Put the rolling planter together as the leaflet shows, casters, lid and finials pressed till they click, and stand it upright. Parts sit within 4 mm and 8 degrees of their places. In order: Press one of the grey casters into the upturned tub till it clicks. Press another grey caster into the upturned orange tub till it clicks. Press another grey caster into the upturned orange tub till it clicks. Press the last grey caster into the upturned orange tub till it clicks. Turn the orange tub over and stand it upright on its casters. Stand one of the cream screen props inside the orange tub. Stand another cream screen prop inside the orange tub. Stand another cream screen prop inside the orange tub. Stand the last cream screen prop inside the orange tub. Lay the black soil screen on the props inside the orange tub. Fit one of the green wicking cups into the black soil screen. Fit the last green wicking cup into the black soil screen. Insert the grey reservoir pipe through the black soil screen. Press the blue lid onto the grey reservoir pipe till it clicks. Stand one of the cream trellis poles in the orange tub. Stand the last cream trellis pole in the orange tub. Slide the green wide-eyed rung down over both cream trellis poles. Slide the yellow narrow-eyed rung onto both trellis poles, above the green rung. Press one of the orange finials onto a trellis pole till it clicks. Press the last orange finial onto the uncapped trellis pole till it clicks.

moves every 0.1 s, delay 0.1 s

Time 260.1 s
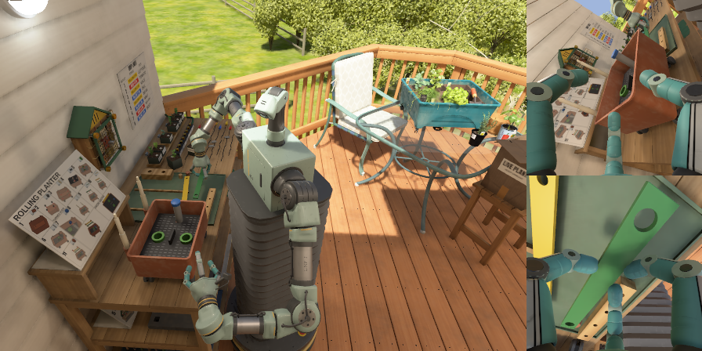C538 R416775608500600500600500494030t500472633i516511632m482512631e465667631 L447731421468500595582550527067t500542646i536479647m464479646e535735377

R499430494
R499430491e524484503
R498430488e517485501
R496431484i499492497m499495499e510488500
R495433481e502490499
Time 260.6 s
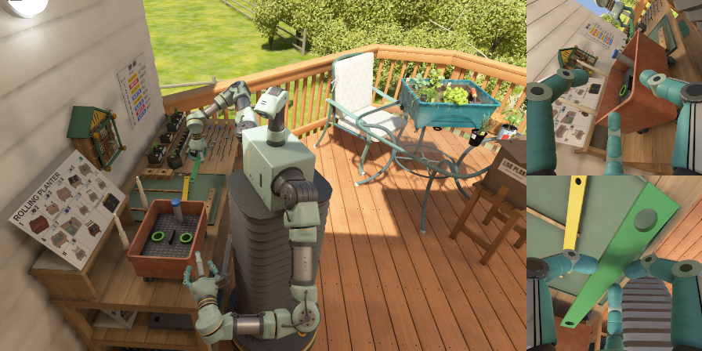C538 R415745605500600500600500494030t500472633i516511632m482512631e475660632 L447731421468500595582550527067t500542646i536479647m464479646e535735377

R493436475
R490438469
R488443462
R486448456
R484455450
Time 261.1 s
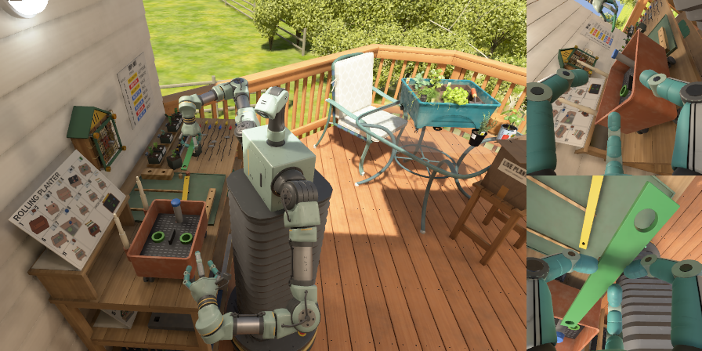C538 R411719592500600501600500494030t500472633i516511632m482512631e468658631 L447731421468500595582550527067t500542646i536479647m464479646e535735377

R482462445
R480468442500499500500
R480474440
R480479438499500500500e419543454 Le499501500
R480483435e426525449
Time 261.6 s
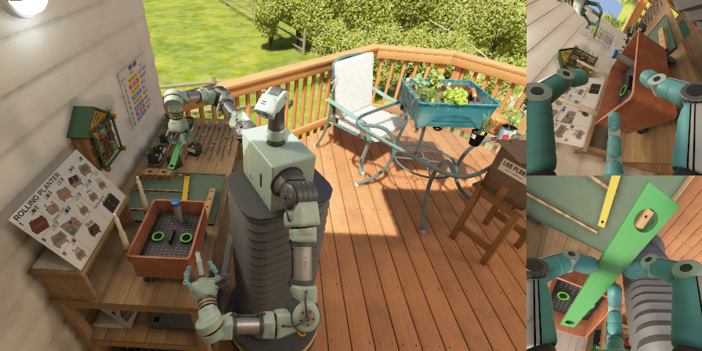C538 R403705571500600501600500496030t500472633i516511632m481512631e444668623 L447731421468500595582550527067t500542646i536479647m464479646e535735377

R480484434e436503447 Le500500500
R480486434e444491448
R480489434e452486447 Le498499499
R479492435e458484446 Le498500499
R479494435e463484446
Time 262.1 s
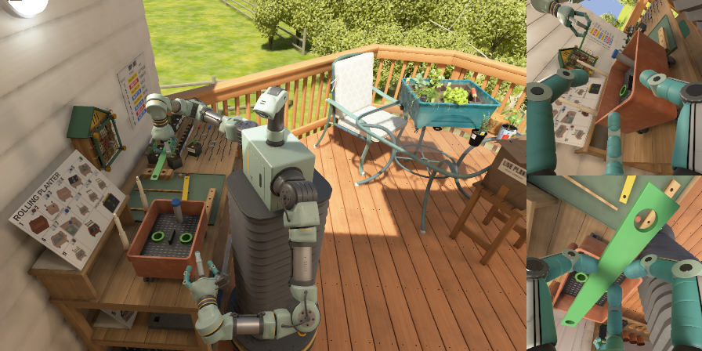C538 R393699543500600500600500495030t500472633i516511632m481512631e417671601 L447731421468500595582550527067t500542646i536479647m464479646e536734377

R479495435e468480445
R479495435e472480444
R479496437e477480445
R481497443e481485447
R483498450
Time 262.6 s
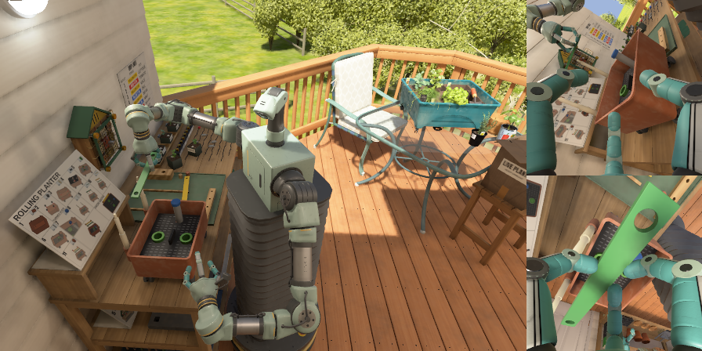C538 R382697512500600501600500495030t500472633i516511632m481512631e402661572 L447731421468500595582550527067t500542646i536479647m464479646e536734377

R487498460
R491498470
R494498482
hold
R500499498
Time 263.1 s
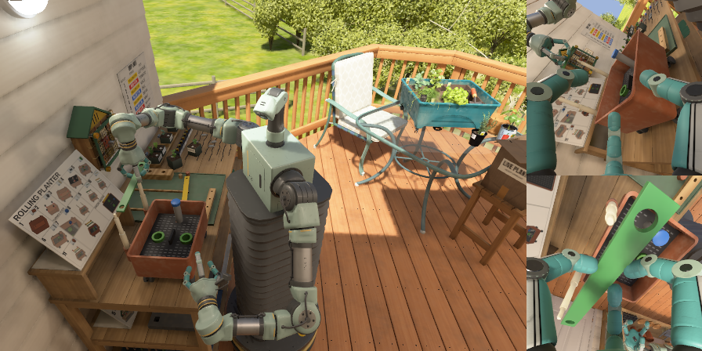C538 R377697496500600501600500495030t500472633i516511632m481512631e399660560 L447731421468500595582550527067t500542646i536479647m464479646e536735377

Rt500509496i499492498
R501499501499500500500
hold
hold
hold
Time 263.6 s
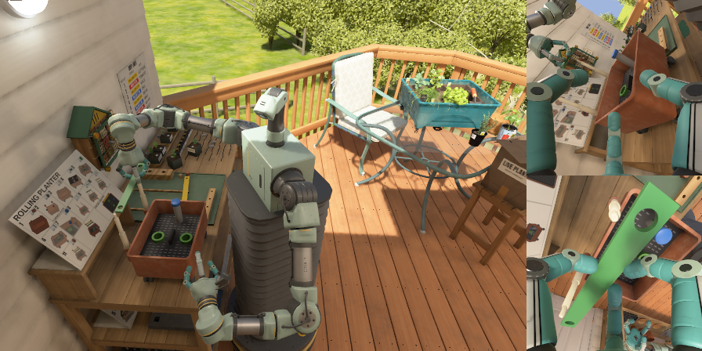C538 R377697496500600500600500495030t500472633i516511632m481512631e399660560 L448731421468500595582550527067t500542646i536479647m464479646e536735377

hold
hold
R502499503
hold
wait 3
R497502497497500498500
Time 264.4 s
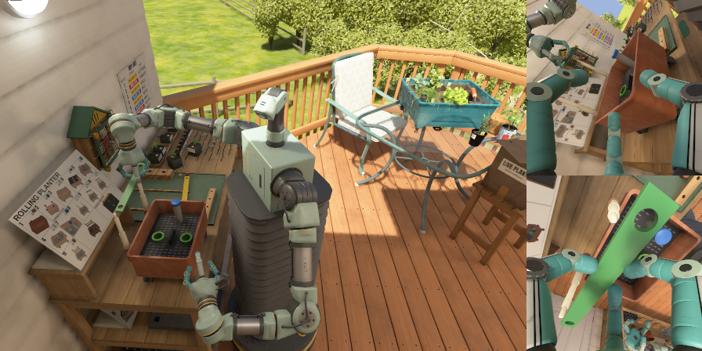C538 R377697497500600500600500495030t500472633i516511632m481512631e399660561 L447731421468500595582550527067t500542646i536479647m464479646e536735377

R493504494494501496500
R491507492492501495500
R491507492492501495500
R492507493493501496500
R495506495494500497500
